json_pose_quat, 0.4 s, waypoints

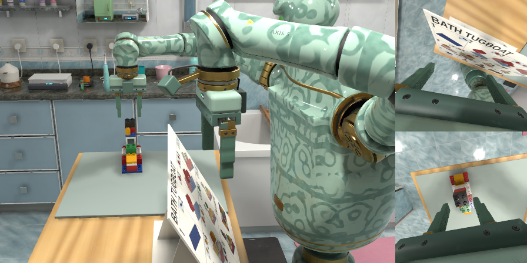R 500 -417 169, 0 0 -100, -100 8 -1, 52. L 405 295 314, -1 1 -100, 0 -100 -1, 110. Base. Camera 591 967 619, -21 -91 -35, -98 22 0
{"right": {"position": [0.500, -0.417, 0.169], "rotation": [0.000, -0.678, 0.735, -0.003], "gripper": 0.052}, "left": {"position": [0.405, 0.295, 0.314], "rotation": [0.003, -1.000, 0.000, 0.003], "gripper": 0.110}, "base": [0.000, 0.000, 0.000]}

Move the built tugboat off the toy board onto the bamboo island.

{"right": {"position": [0.501, -0.411, 0.167]}}
